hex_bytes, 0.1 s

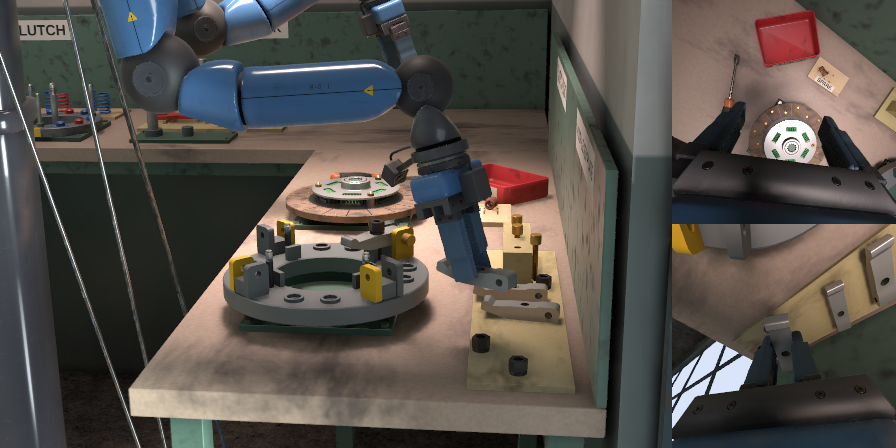R 153 412 1230, 25 95 -19, 60 0 80, 22. L 114 267 1914, 33 95 2, 23 -5 -97, 94. Base. Camera 511, -1 28 96, 100 2 0

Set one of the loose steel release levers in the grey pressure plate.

8B97DC7418227FD86BFEB800800800800800800000800800800
